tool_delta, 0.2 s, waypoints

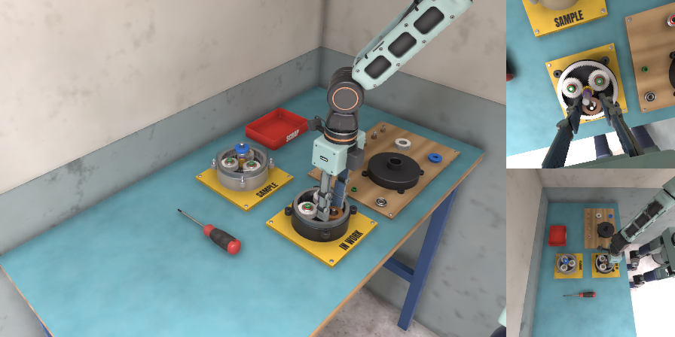R 164 650 724, 0 100 0, 70 0 72, 40. Base. Camera 1583, -1 60 80, 100 1 0

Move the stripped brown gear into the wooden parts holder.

R500500494500500500491
